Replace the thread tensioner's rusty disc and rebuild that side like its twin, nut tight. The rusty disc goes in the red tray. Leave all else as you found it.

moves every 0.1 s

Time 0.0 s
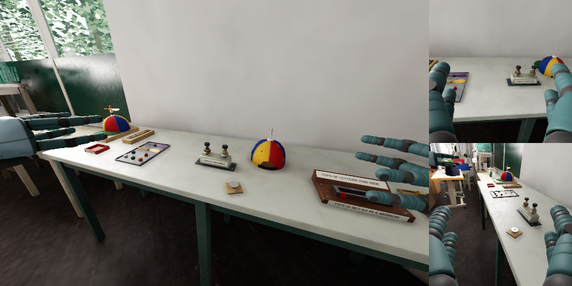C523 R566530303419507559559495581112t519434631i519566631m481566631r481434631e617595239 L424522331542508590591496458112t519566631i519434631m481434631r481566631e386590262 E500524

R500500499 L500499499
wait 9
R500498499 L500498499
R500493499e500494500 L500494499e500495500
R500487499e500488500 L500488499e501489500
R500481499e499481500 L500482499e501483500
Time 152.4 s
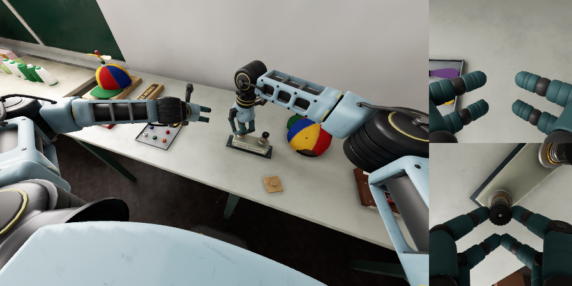C554 R524608346500600499535499406020t518482630i519518631m481506626r481494626e574549287 L482603367524566571595500469026t519521609i519479609m481479609r481521609e397554305 E517554

R498498508501563500500
R500498507501551500500
R501498506500542500500
R501498505500539500500t501512496i499480492m500495498r500505498
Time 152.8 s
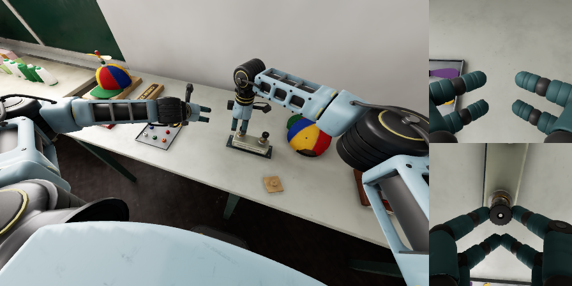C554 R524608349500600499475500403020t518482630i519519631m481506626r481494626e571549288 L482603367524566571595500469026t519521609i519479609m481479609r481521609e397554305 E517554

R502498505500538500500t501508499i498487496m500501501r500499501
R503498504501537500500t501509498i498484495m500499500r500501500
R504498504501537500500t501511496i498482493m500496498r500504498
R505499503501537500500t501509497i498484494m500497499r500503499
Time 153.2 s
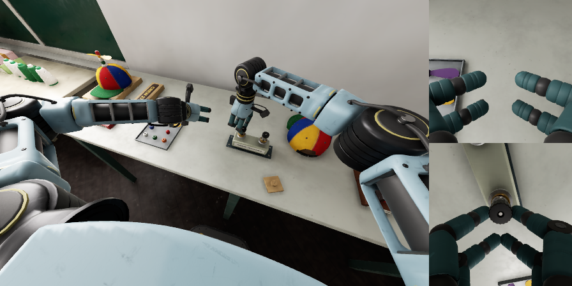C554 R525608351500600500436500423020t518482631i519519631m481507627r481493627e570549288 L482604367524566571595500469026t519521609i519479609m481479609r481521609e397554305 E517554

R505499503500538500500t501511496i498482493m500496498r500504498
R506499502500538500500t500512495i498480491m500494497r500506497
R506499502500538500500t500514495i498477490m500492496r500508496
R506499501500538500500i498477489m500491495r500509495
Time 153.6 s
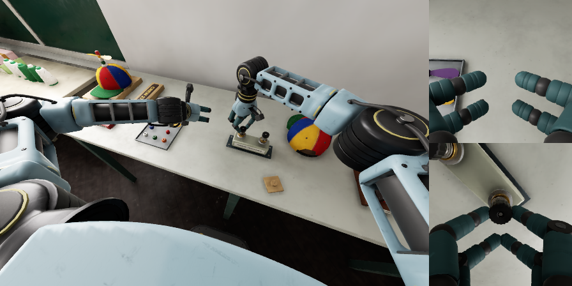C554 R527608352500600500409500458020t518482631i519518631m481506627r481494627e569549288 L482603367524566571595500469026t519521609i519479609m481479609r481521609e397554305 E517554

R506499500500538500500i498477490
R506499500500536500500i498477490
R505499499500529500500t501514494i498477490
R504499499500522500500i498477490
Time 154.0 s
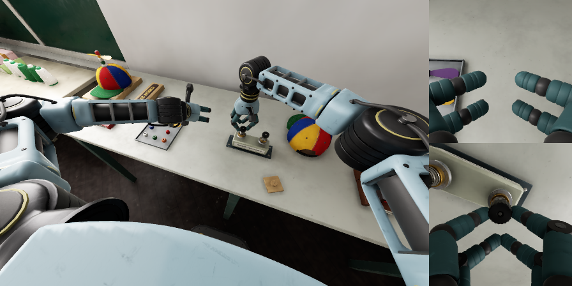C554 R528608353500600500400500496020t517482631i519518631m481506626r481494626e570548288 L482604367524566571595500469026t519521609i519479609m481479609r481521609e397554305 E517554

R504499498500516500500i498477490
R500499498500496500500i497477490
Ri497477490
Ri497477490
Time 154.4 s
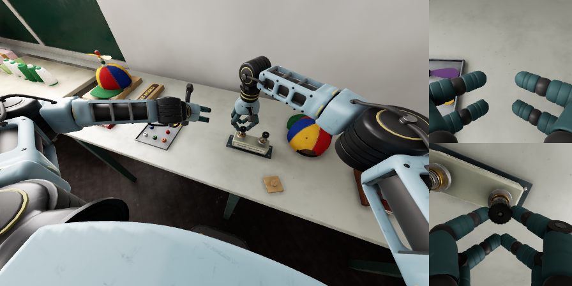C554 R528608353500600500400500495020t518482630i519518631m481506626r481494626e570548288 L482604367524566571595500469026t519521609i519479609m481479609r481521609e397554305 E517554

Ri497477490
Ri497477490
Rt501509497i498486495m500495498r500505498
Rt500501500i500498500m500499500r500501500
Rt500498500i500502500m500502500r500498500
Rt500496500i500504500m500504500r500496500
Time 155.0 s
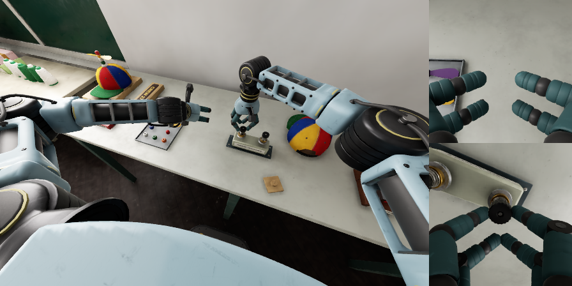C554 R528608353500600500400500495023t518481631i519520631m481507627r481493627e570548288 L482603367524566571595500469026t519521609i519479609m481479609r481521609e397554305 E517554

Rt500492499i500508499m500511501r500489501
Rt501490500i500509500m500515503r500484503
R501498499t501495500i500506500m500515503r500485503
R501496499m500511503r500489503
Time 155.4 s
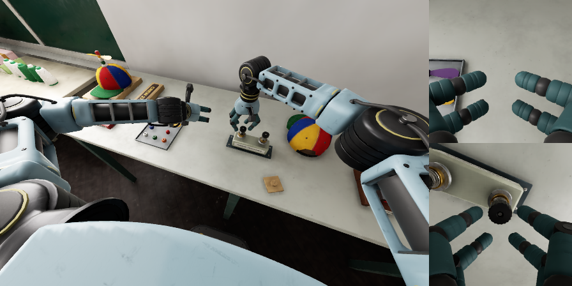C554 R528608353500600500400500495040t518472631i519528631m481520629r481480629e570548288 L482604367524566571595500469026t519521609i519479609m481479609r481521609e397554305 E517554

R501490499m500507502r500493502
R500483498m500505501
R502474497502500500500r500497500
R505465496506500499500r500498500
